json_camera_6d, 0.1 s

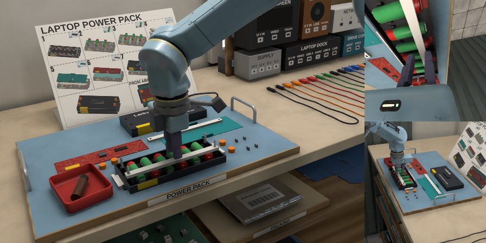R -12 59 715, 7 91 41, 46 34 -82, 22. Base. Camera 416, -6 -91 -42
{"arm": {"position": [-0.012, 0.059, 0.715], "rotation": [0.887, -0.247, 0.390, 0.456, 0.337, -0.824], "gripper": 0.022}, "base": [0.000, 0.000, 0.000]}

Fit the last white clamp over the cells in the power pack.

{"arm": {"position": [-0.009, 0.043, 0.740], "rotation": [0.887, -0.247, 0.389, 0.455, 0.336, -0.824], "gripper": 0.021}, "base": [0.000, 0.000, 0.000]}
